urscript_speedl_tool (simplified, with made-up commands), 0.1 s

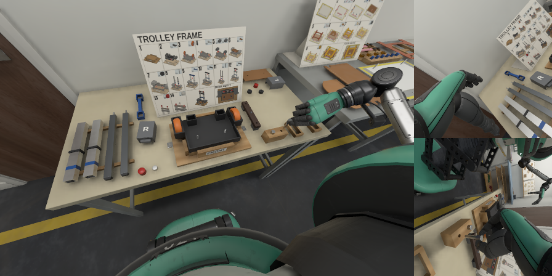R 330 370 331, -36 82 44, -77 0 -63, 3, tips 16 34 124, 16 59 125, 6 45 62, -10 43 56, -22 42 51. L -432 181 203, 4 97 25, -14 26 -96, 96, tips 15 12 123, 21 -106 124, 4 -106 125, -13 -107 122, -28 -104 102. Base. Head -17 47. Camera 1243, 4 83 55, 100 -5 0

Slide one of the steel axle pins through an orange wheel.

right: speedl(in_tool([-0.004, -0.004, 0.001, 0.00, 0.00, 0.00]), a=5)
right: rq_move(255)
right: set_thumb([0.000, 0.000, 0.000])
right: set_index([0.000, 0.000, 0.000])
right: set_middle([0.000, 0.000, 0.000])
right: set_ring([0.000, 0.000, 0.000])
right: set_little([0.000, 0.000, 0.000])
left: speedl(in_tool([0.000, 0.000, 0.000, 0.00, 0.00, 0.00]), a=5)
left: rq_move(0)
left: set_thumb([0.000, 0.000, 0.000])
left: set_index([0.000, 0.000, 0.000])
left: set_middle([0.000, 0.000, 0.000])
left: set_ring([0.000, 0.000, 0.000])
left: set_little([0.000, 0.000, 0.000])
set_base([0.000, 0.000, 0.00])
set_head([0.00, 0.00])
